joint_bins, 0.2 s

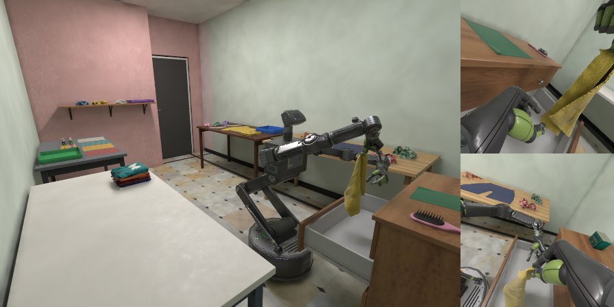R joints 113 -13 -48 9 101 -106 -37, 506 70 1025, -34 5 -94, 14 99 1, 0, tips 14 43 125, 16 56 127, 7 45 62, -11 43 56, -22 42 51. L joints 62 58 -56 83 134 -60 6, 512 194 827, -36 -81 -45, -92 40 1, 10, tips 15 -29 125, 15 -65 126, 6 -43 75, -10 -40 66, -21 -38 60. Torso joints 192. Base. Camera 1049 -1215 1370, -79 55 -27, 58 81 -2

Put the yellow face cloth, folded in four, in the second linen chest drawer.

128 128 128 128 128 128 128 0 128 128 128 128 128 128 128 128 128 128 128 128 128 128 128 139 103 128 94 131 92 112 28 128 128 128 128 128 128 128 128 128 128 128 128 128 127 128 128 128 128 128
